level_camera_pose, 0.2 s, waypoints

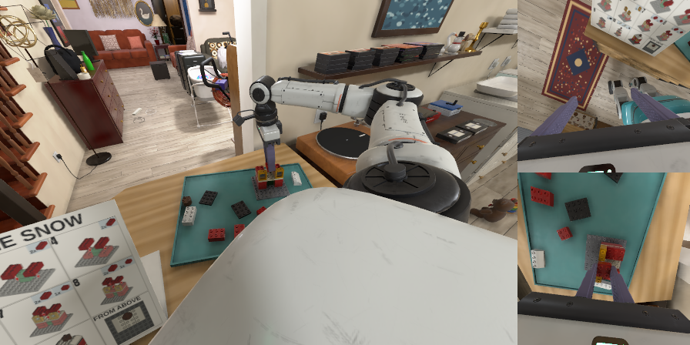R 41 416 538, 11 99 2, -20 0 98, 30. L -301 150 -210, 0 100 0, 50 0 87, 128. Base. Head -60 40. Camera 533, 0 65 76, 100 0 0
R510604384511599502480500598030 L425538197500600500550500587128 B500500500 E500500

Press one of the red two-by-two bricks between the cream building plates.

R510605384510599502480500598020
